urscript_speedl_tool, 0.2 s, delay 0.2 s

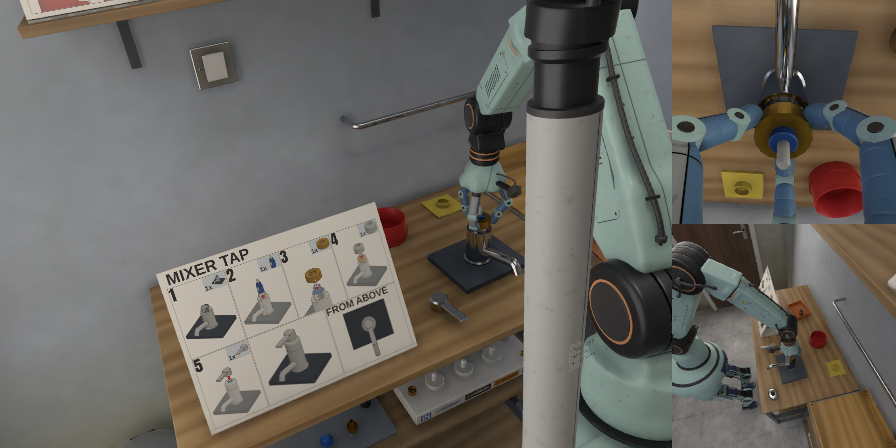R 256 648 924, 0 100 0, -100 0 2, 40, tips 0 -29 146, 24 13 145, -24 15 145. Base. Camera 777, -6 56 83, 99 11 0

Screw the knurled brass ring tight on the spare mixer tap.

speedl(in_tool([-0.002, -0.004, 0.000, 0.01, -0.01, 2.01]), a=5)
rq_move(209)
set_thumb([0.000, 0.000, 0.000])
set_index([0.000, 0.000, 0.000])
set_middle([0.000, 0.000, 0.000])
set_base([0.000, 0.000, 0.00])
